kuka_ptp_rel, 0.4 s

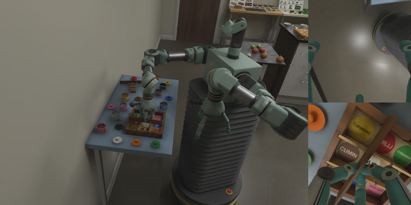R joints 90 11 -94 89 -126 104 -21, 510 6 75, 5 -2 -100, -41 -91 -1, 1, tips 0 -11 146, 5 5 145, -5 5 145. L joints 129 72 -100 125 -113 133 -83, 329 354 265, 0 0 -100, 0 -100 0, 142, tips 0 82 147, 71 -41 147, -71 -41 147. Torso joints 329. Base. Camera 795 1010 908, -26 -78 -57, -96 29 4

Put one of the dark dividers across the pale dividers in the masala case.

R: PTP_REL {A1 -0.59, A2 0.31, A3 -0.29, A4 0.31, A5 -0.37, A6 -0.52, A7 0.32}
R: GRIP(31.6)
